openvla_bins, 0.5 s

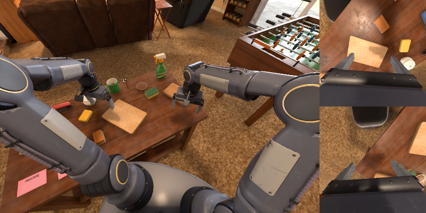R 131 9 653, 0 60 80, -96 -23 17, 110. L -301 -14 673, 0 60 80, -96 -23 17, 110. Camera 766, 0 -59 -80

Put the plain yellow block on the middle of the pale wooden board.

128 128 128 128 128 128 255 109 129 140 128 127 127 255
